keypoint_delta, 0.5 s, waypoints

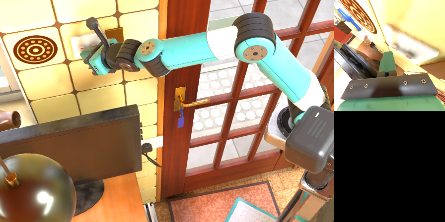R -199 980 805, -71 57 42, 51 0 86, 0. Camera 2372, 2 84 54, 100 -3 0

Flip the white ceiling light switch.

R495499516498499497502499505
